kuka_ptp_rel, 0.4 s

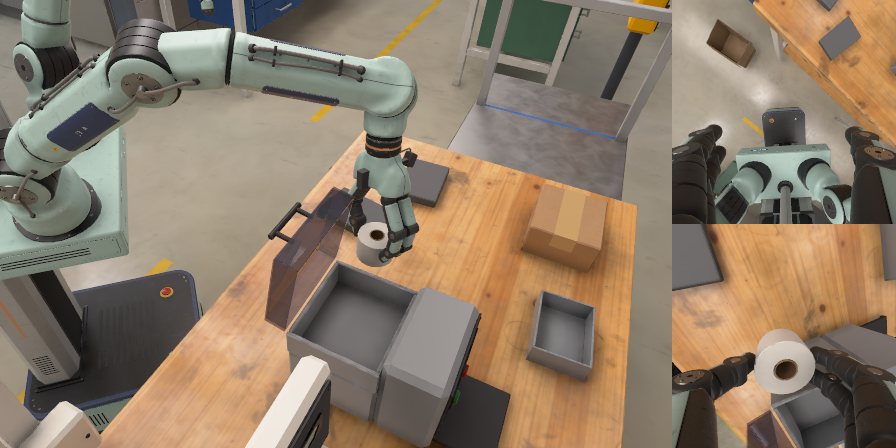R joints 13 39 -4 58 -56 94 30, 660 -536 175, -5 -19 -98, 34 -93 16, 64, tips 0 -46 176, 15 41 178, -15 40 178. L joints -45 26 1 63 -65 134 85, 449 -22 466, 0 0 -100, 0 -100 0, 152, tips 0 92 177, 15 -91 178, -15 -91 178. Torso joints 510. Camera 375 -1102 805, 25 68 -69, 95 -31 3

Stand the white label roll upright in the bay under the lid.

R: PTP_REL {A1 1.66, A2 3.97, A3 -6.15, A4 -17.89, A5 -3.25, A6 17.59, A7 -5.76}
R: GRIP(48.6)
L: PTP_REL {A1 -0.06, A2 -0.05, A3 0.02, A4 0.06, A5 0.00, A6 -0.01, A7 0.08}
